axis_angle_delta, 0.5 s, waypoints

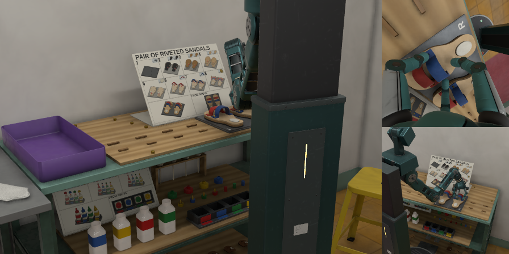R 494 -156 70, -25 -6 -97, -68 73 13, 60, tips 0 -47 153, 19 11 153, -41 23 153. Base. Camera -1265 717 636, 89 -32 -32, -34 -94 -1

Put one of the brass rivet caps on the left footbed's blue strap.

position: 0.0 0.0 3.0; gripper: 6.0; thumb: 0.0 0.1 0.0; index: 0.0 0.0 0.0; middle: 0.0 0.0 0.0
base: 0.0 0.0 0.1
